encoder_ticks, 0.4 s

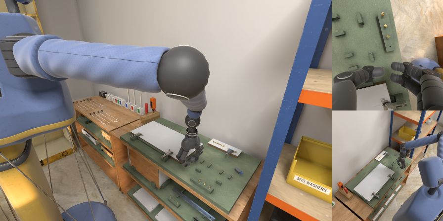R joints 91 61 -121 105 -62 -7 -43, 644 -476 109, -2 -1 -100, -100 9 2, 13, tips 0 -18 159, 15 17 160, -15 17 160. Torso joints 852. Base. Camera 133 -1008 751, 51 76 -40, 83 -56 -1
3079,2745,676,3237,1343,1971,1555,13,0,-18,159,15,17,160,-15,17,160,852,0,0,2048

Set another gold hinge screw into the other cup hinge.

3075,2800,662,3193,1378,1982,1437,13,0,-18,159,15,18,160,-15,17,160,850,0,0,2048
